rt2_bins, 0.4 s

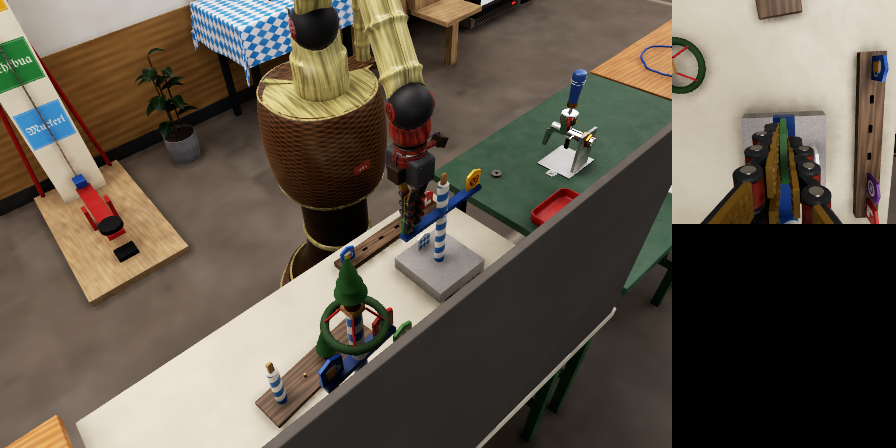R 566 -129 255, -1 0 -100, -100 -8 1, 5. Base. Camera 1168 -638 1012, -63 34 -69, 56 82 -10

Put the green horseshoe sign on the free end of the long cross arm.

0 128 128 128 128 128 128 211 128 128 128
